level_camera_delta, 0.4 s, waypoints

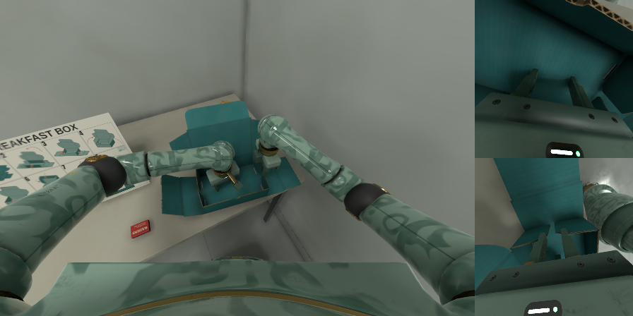R 101 527 325, 0 100 -1, 28 -1 -96, 29. L -51 596 289, 0 100 0, -90 0 -43, 60. Base. Head 0 54. Camera 611, 0 81 58, 100 0 0

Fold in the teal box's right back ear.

R501508498489500496501 L499511499499500500501 B500500500
